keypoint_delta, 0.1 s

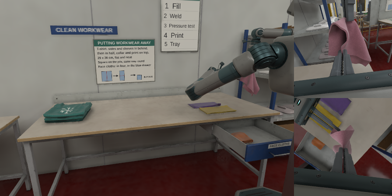R 832 123 1474, -11 99 2, 75 7 66, 4. L 759 217 1493, 95 22 21, 21 0 -98, 3. Base. Camera 1285, 0 24 97, 100 2 0

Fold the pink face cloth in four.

R518503506466492495468497506 L484458500495524492494523501
